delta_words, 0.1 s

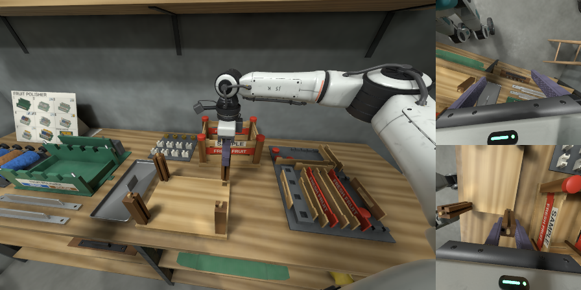R 29 356 391, 0 100 0, 11 0 99, 32. L -464 228 77, 0 100 0, -94 0 -34, 128. Base. Camera 526, 0 60 80, 100 0 0

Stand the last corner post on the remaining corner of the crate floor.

R down 11 close 12 L right 0
